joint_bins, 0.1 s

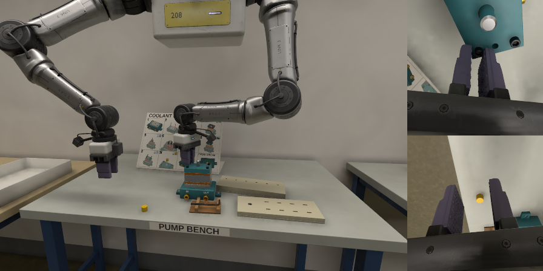R joints 46 53 -118 112 27 -53 -4, 220 -273 990, 0 0 -100, -100 -8 0, 34. L joints 20 9 -109 101 16 -86 -12, 63 -47 986, 0 0 -100, 86 -51 0, 13. Torso joints 708. Base. Camera 817 111 1240, -97 -13 -21, -13 99 -1

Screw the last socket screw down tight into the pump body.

128 128 128 128 128 128 128 92 128 128 128 128 128 128 128 34 128 128 128 128
